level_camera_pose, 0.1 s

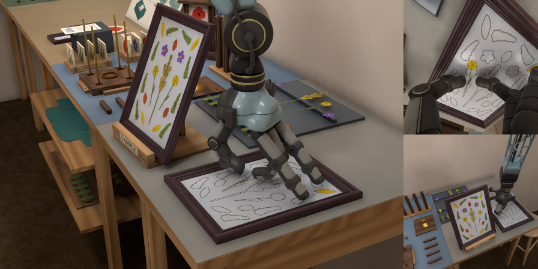R 65 543 945, 0 100 0, 82 0 -57, 18, tips 0 -22 158, 30 125 157, 0 20 160, -30 125 157. Camera 560, -2 44 90, 100 4 0
R516636486500600500582500443018t500500500i500500500m500500500r500500500

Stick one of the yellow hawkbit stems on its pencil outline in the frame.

R516637486500600500582500443019
